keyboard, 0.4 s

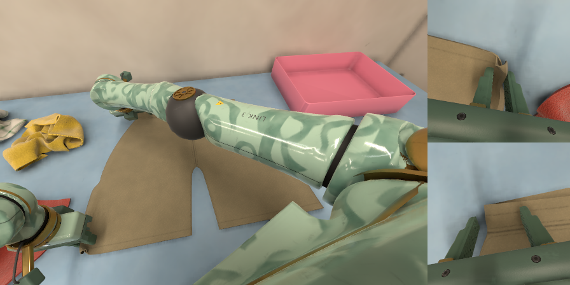R -278 466 504, -2 84 54, 98 -9 18, 60. L -302 471 75, 6 100 1, -98 6 -18, 17. Base. Head -35 52. Camera 484, 0 79 61, 100 0 0

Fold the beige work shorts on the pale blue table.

L> d4 w1 x6
